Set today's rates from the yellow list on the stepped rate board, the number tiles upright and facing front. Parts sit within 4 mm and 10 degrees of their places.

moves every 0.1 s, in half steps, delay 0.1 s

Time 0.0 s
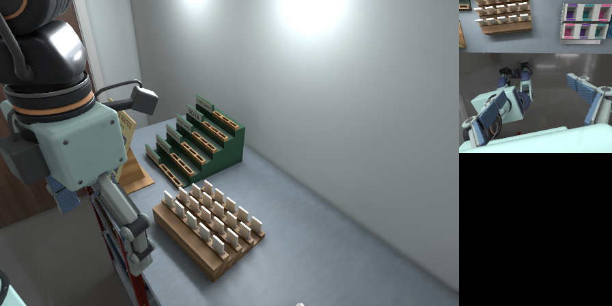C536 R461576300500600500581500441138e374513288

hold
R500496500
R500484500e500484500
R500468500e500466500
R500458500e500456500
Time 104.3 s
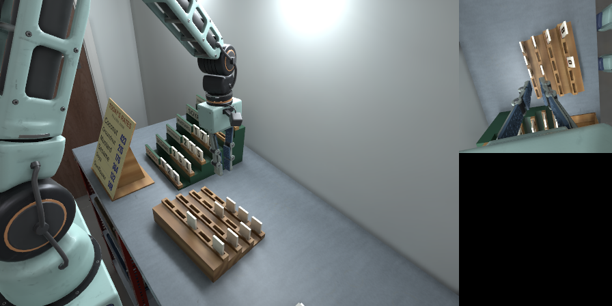C536 R501619386510599490427501432022e453491341

R521528403495496497500
R521532403493496495500e509494477
R517532414493498495500
R514534429495498497500
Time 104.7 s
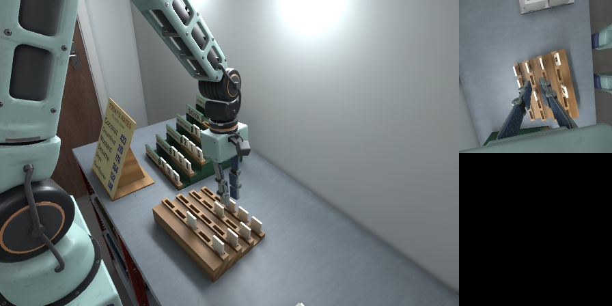C536 R505624368513598488428500430022e454490336

R510530458
R505526483
R500518497
R500508500499500498500
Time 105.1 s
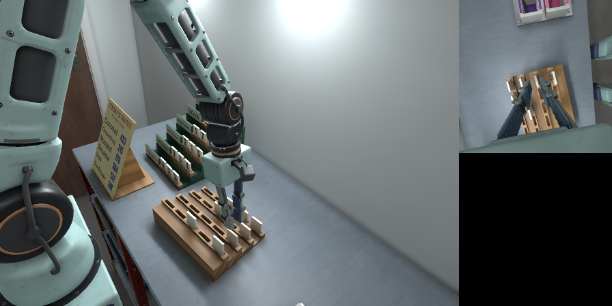C536 R507631357514598486429500430022e457491337

R500502500
hold
hold
R498518501
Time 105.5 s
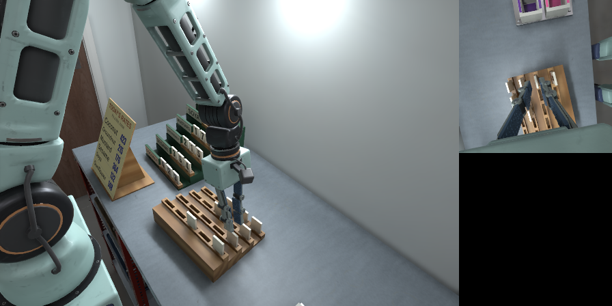C536 R507632357515598485429500430022e457491338

R496536501
R497548500
R498550501
R500538500
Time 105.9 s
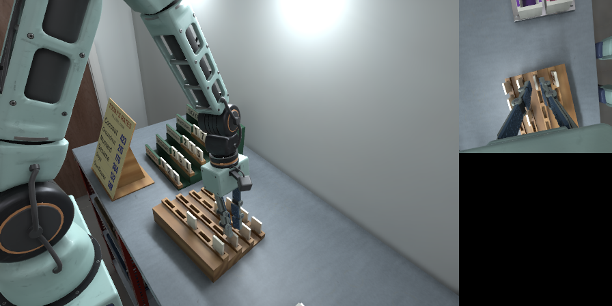C536 R507640357515598485429500429022e462496345

R500522500500500500478
hold
hold
hold
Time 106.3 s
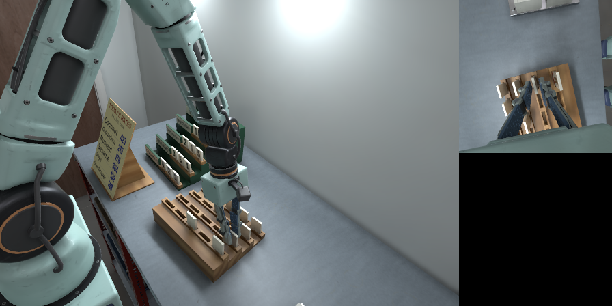C536 R507644357515598485429500429011e463498347

R500500500
hold
R500498500
R500488500
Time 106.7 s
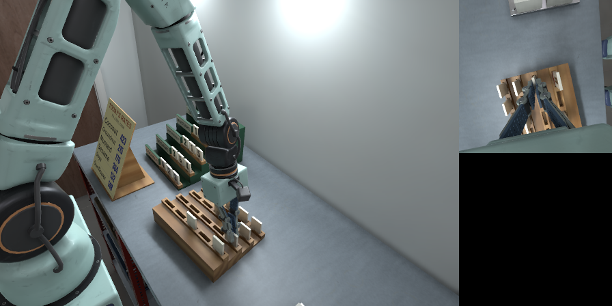C536 R507644358515598485429500429005e463498347

R499474506
R496462527500496500500
R490456554500488500500
R485456577500466500500
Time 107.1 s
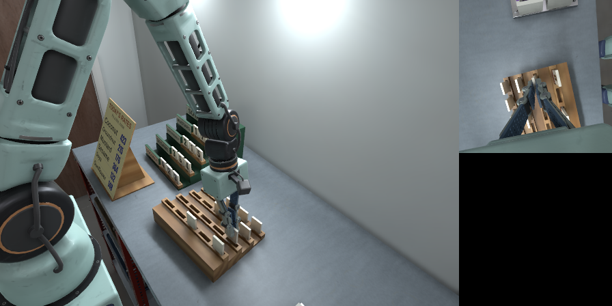C536 R506638361515598486431500428005e458494344

R484462591500446500500
R483466596500428500500
R482468598501416502500
R482468595501410502500
